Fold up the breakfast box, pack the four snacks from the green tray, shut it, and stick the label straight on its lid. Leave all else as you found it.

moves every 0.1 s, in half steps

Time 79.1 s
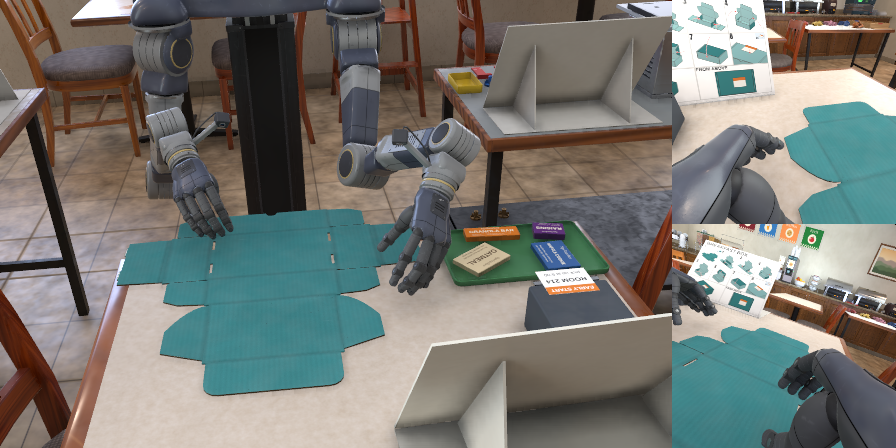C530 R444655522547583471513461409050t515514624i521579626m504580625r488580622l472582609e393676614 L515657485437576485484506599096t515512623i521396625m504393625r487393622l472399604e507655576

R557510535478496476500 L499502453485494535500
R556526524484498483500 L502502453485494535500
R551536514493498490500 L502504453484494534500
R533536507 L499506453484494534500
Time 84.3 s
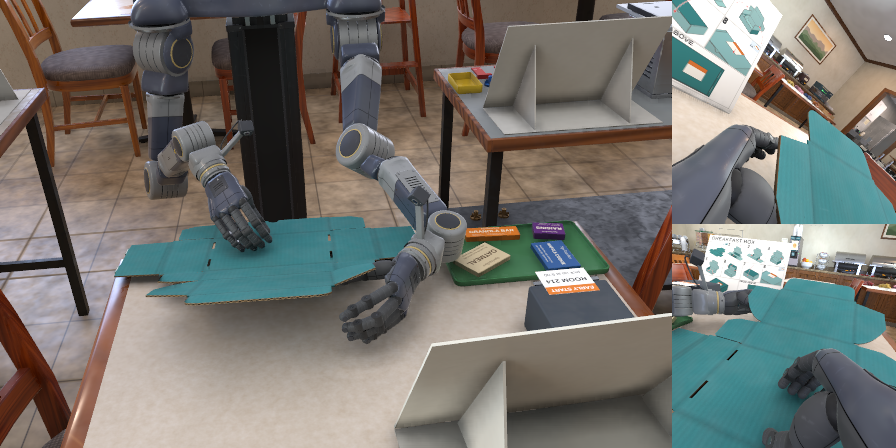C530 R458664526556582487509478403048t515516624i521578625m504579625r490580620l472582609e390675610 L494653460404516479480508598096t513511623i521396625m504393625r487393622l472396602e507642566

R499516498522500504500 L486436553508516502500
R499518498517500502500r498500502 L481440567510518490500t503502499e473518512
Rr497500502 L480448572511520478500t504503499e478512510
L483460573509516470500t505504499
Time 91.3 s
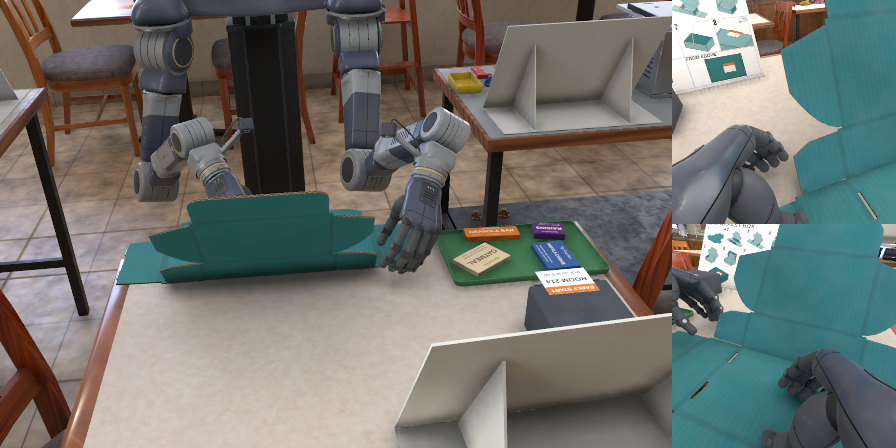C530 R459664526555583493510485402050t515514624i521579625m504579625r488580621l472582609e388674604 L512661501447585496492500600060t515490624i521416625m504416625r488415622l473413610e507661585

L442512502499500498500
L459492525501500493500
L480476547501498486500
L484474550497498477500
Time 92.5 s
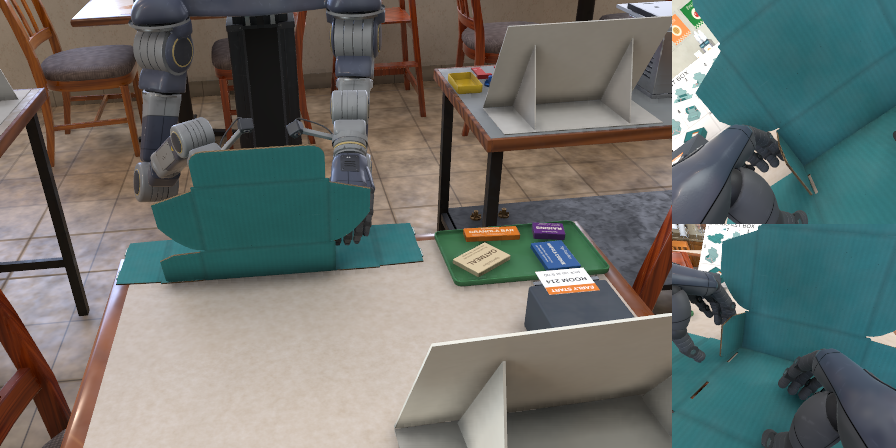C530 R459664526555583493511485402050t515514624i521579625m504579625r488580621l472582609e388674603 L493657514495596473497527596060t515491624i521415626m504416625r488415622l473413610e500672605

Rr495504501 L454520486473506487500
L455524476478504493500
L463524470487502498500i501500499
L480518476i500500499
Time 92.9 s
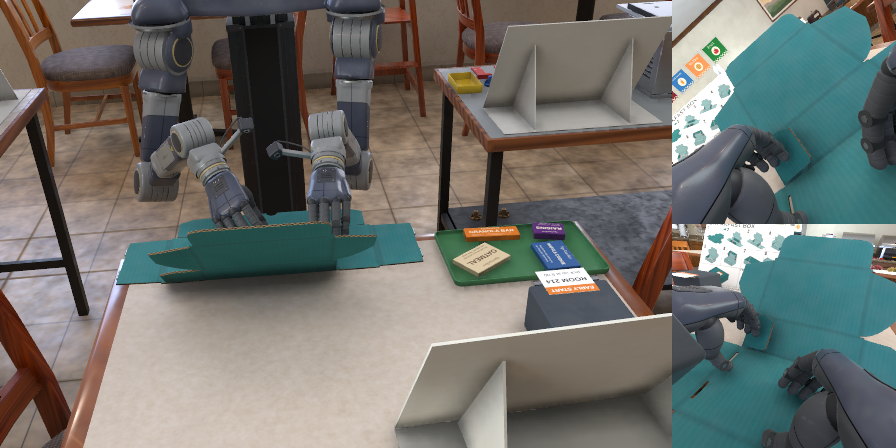C530 R459664526555583493511485402050t515514624i521579625m504579625r487580621l472582609e388674603 L484662509500591459501541591059t515490624i522417626m504416625r488415622l473413610e501674613

L494508489498500501500
Li500498500
L503510496500500500500t502500500i500498500
hold
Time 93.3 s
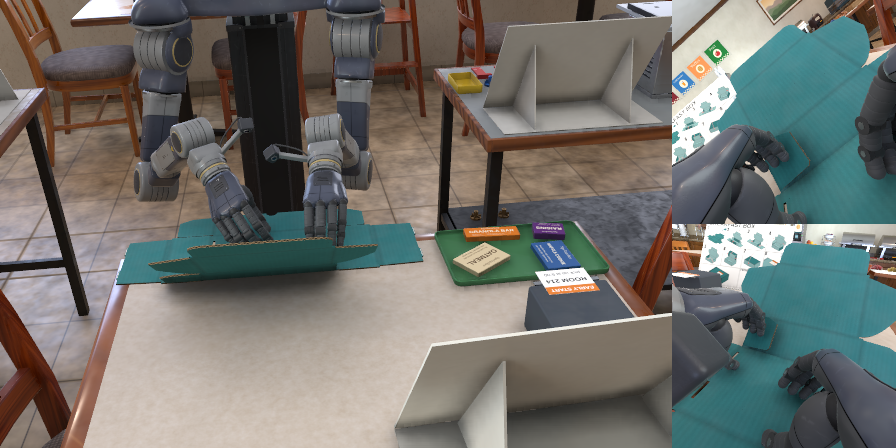C530 R459664526555583493511485402050t515514624i521579625m504579625r487581621l472582609e388674604 L484662508499591458502542591060t514491624i522417625m504416625r488415622l473413610e501674612

Rr496502502 Lt503500500i500498500
Lt503500501
L504504503t503503501i499494500m500497500r500497500l500497499
L517480527509500500500t503513501i499485500m500488500r500489500l500492497
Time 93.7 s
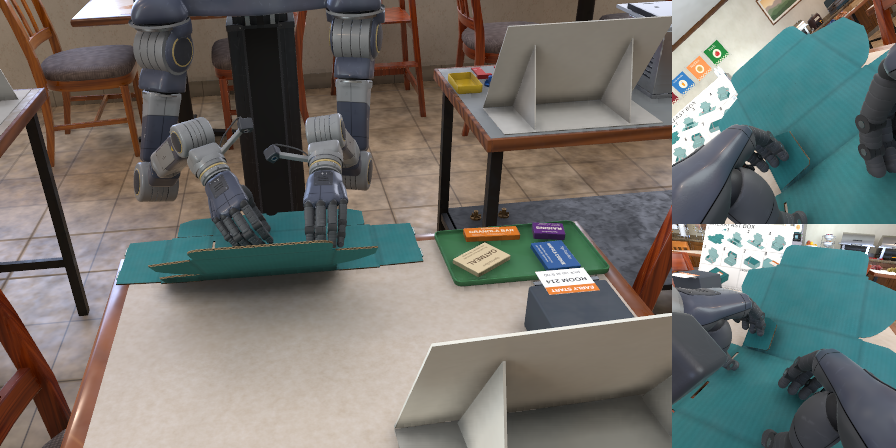C530 R459664526555583493511485402050t515514624i521579625m504579625r487580622l472582609e388674604 L484662508499591458502542591060t514491624i522416625m504416625r488415622l473413610e501674612

L527452551516500500500t503520499i499480499m500485500r500487500l500490496
Rr496503501 L520432550513506500500t500514499i500483498r500489500
L508432536509514495500t499505499i500495499m500495500
L501454520508524493500t498499500i500503501l500499500
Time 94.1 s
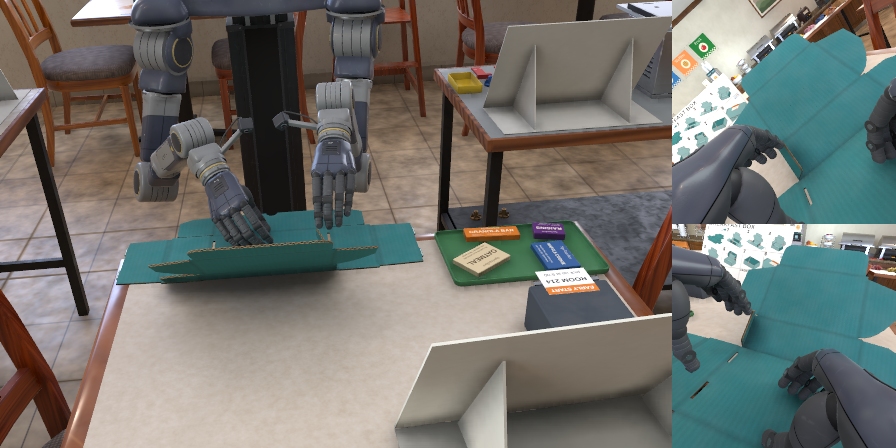C530 R459664526555583493511485402050t515514624i521579625m504579625r488580622l472582609e388674603 L488651517499594465505535594094t517508624i521395624m504401625r487401622l472403606e500672605

L499478510510530493500i500505501
Re512504505 L500492504507520496500
Re525506512 L499496503502508499500l500498499
R497516499e528506514
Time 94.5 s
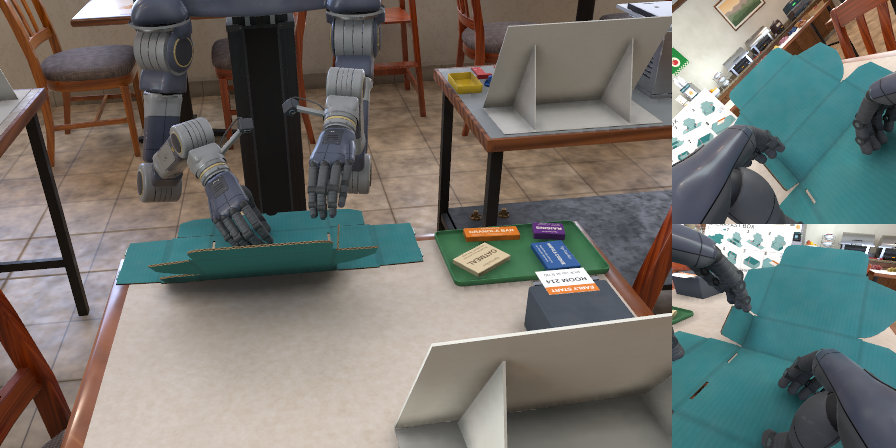C530 R459664526555583493510485402050t515514624i521579625m504579625r488579622l472582609e390674604 L487647519497595470522530593090t515506624i521400625m504401625r487400622l472402606e500670599

Re527506513
Re525506512
Re522504511
Rr496504501e521504509
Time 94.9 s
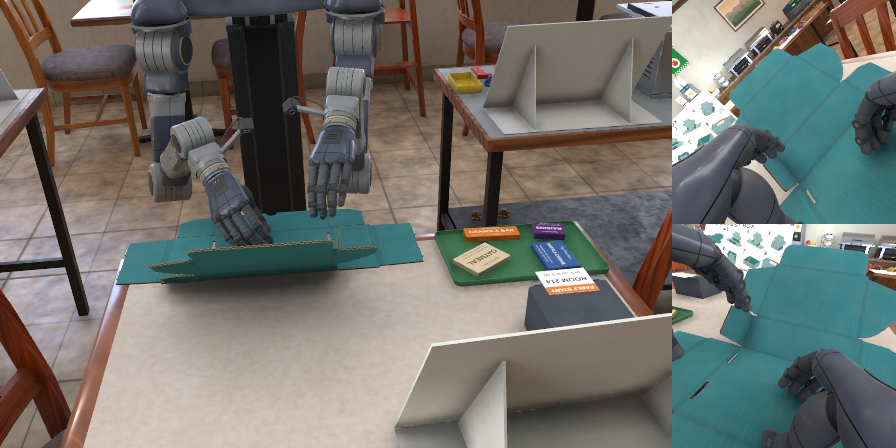C530 R459664526555583493510485402050t515514624i521579625m504579625r487579622l472582609e395675607 L487647519497595470522530593090t515506624i521400625m504401625r487400622l472400605e500670599

R496514500 L500500500502502499500
R496500505503500501500e510500501 L498500501504514495500
R496486509499500503500 L497498499506528494500
R495476521490498503500 L498498501508534493500
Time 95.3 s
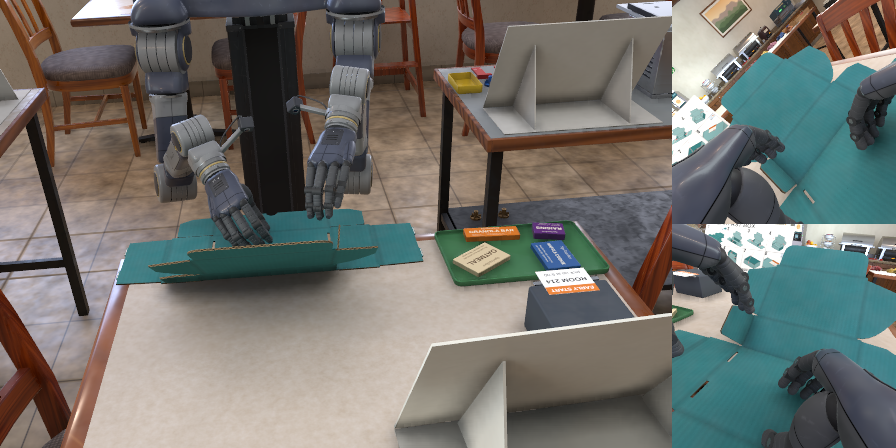C530 R458663527554584493511485402050t515514624i521579625m504579625r484583623l472582609e398676608 L487647519497596473533526591090t515506624i521400625m504401625r488400622l472400605e501669596

R494472531480494506500r502498499 L497498504508536493500
R496478539474492507500r503497499 L497500504508536493500
R495484541472492506500r503497499 L497502504507536492500
R495488541470494507500 L498504501509536491500
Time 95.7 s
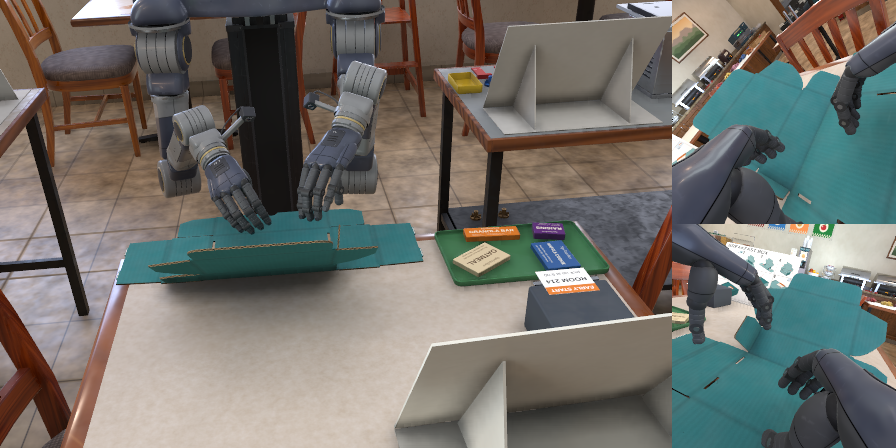C530 R457659534551584480517468407050t515514624i521579625m504579625r486581622l472582609e398676619 L486647520496598480557519580090t515506624i521400625m504401625r487400622l472400605e503665590

R495490541471494509500r501499500 L496504502510534493500e502480470
R496490543471492509500 L496504502508534493500
R494490544471492509500 L496506500508536493500
R493490542471492509500 L497506499510536493500
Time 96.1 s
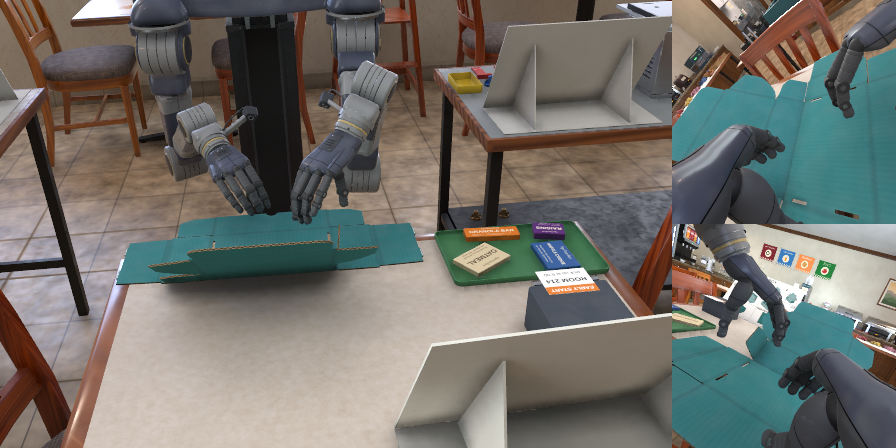C530 R456656542546581464524450417050t515514624i521579625m504579625r487580622l472582609e399674639 L486648520497599488578510562090t515506624i521400625m504401625r487400622l472400605e504661584

R495492541470492507500 L496506500510534493500
R495494541470492507500 L494508501507534492500
R495496541470492507500 L494508501507536492500
R495504537471492509500 L494510501508536493500e531480481
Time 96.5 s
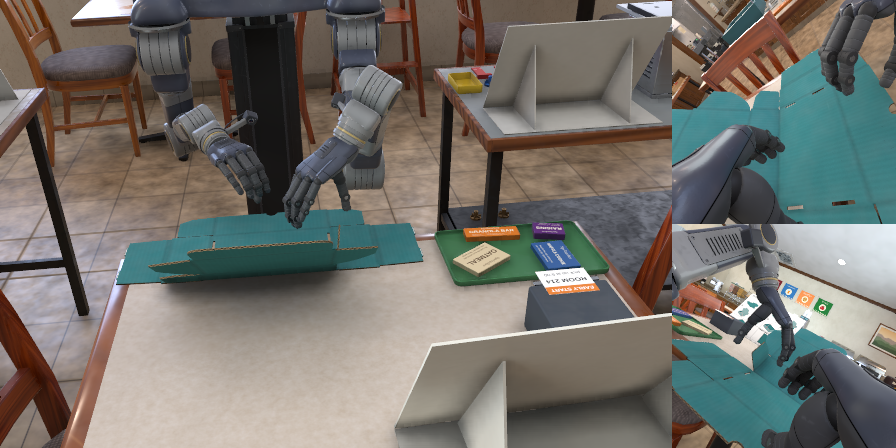C530 R454654550544574449532434432050t515514624i521579625m504579625r487580622l472582609e394665658 L485650520501600494592501539090t515506624i521400625m504401625r487400622l472400605e506657578

R495518532474494507500 L494514501508534493500e546480484
R496544522480496506500 L491522500508534493500e539482488
R498564508487498505500 L484530500508532493500e527486490
R499564489 L477548499506522494500e522500502
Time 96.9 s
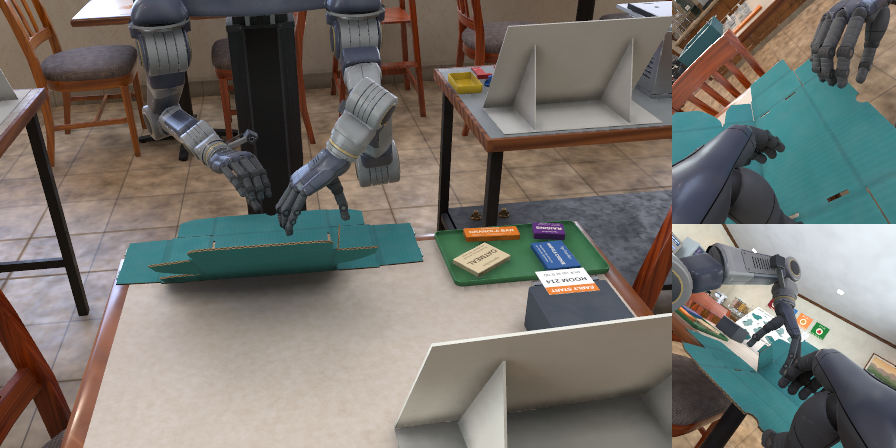C530 R454663554542568440538426444050t515514624i521579625m504579625r487580622l472582609e380658664 L483655520506600500599494514090t515506624i521400625m504401625r487400622l472400605e514653576

R501552472 L472564499504512498500e511516517
R505528459 L479562500e502522521
R505506454 L489544501
R504482473504504503500 L499524503
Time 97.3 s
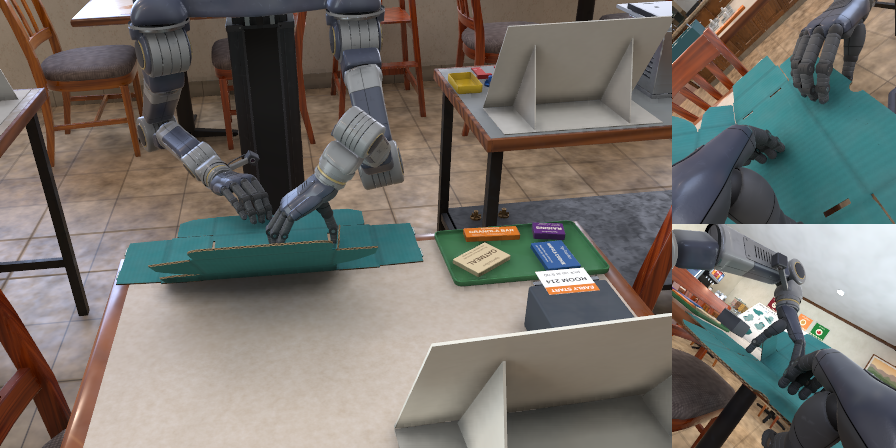C530 R454670546542567439538426445050t515514624i521579625m504579625r487580622l472582609e379664655 L478665520506600500599494509090t515506624i521400625m504402624r487400622l472400605e516656579

R503468494506510503500 L502522504
R501460497507516505500 L502520504502500495500i501500500m500497502
R500458496510516506500
R499460494510516506500t500502500
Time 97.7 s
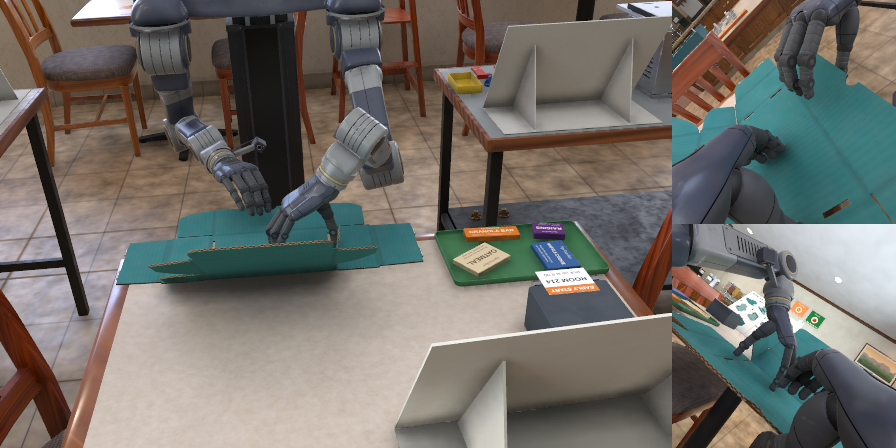C530 R454662545534572440535431437053t515511624i521579625m504579625r487580622l472582609e397665659 L478666520504600498600496509089t515506624i521400625m504402624r487400622l472400605e516656579

R500464491510518506500t500504500 Li501501501m499496503
R500468487512518505500
R499474485512516505500t499506500 Lm499495503
R500484491 Li500501500
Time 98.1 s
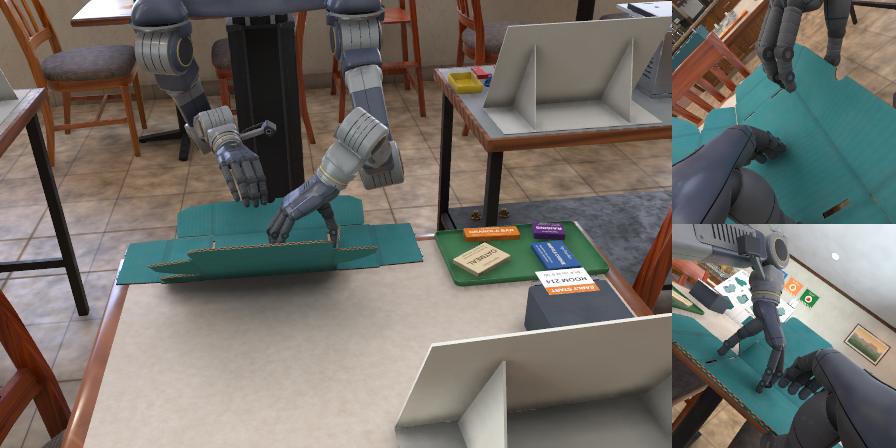C530 R454656543523578442529438427053t515511624i521579625m504579625r487580622l472582609e411666657 L478665520503600498600497509089t515506624i522401626m504403625r487400622l472400605e516656579

Rt499507500 Lm499494502
R500496500500500500500 Li499500500
Rt500508499
Lm499493502
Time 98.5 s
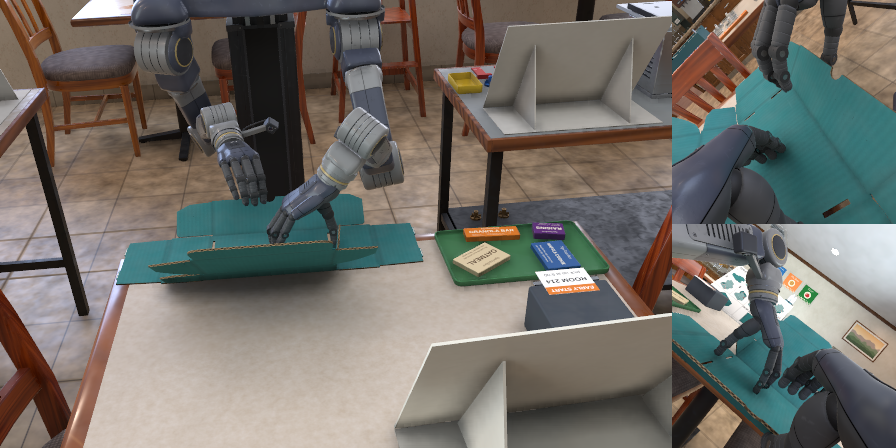C530 R454656542522579442528438427053t515512625i521579625m504579625r487580622l472582609e412666656 L478665520503600498600497509089t515506624i521401626m504402625r487400622l472400605e516656579

Rt500509499
Re486506491 Lm499493502
Re472512481 Lm499492502
Re465516478
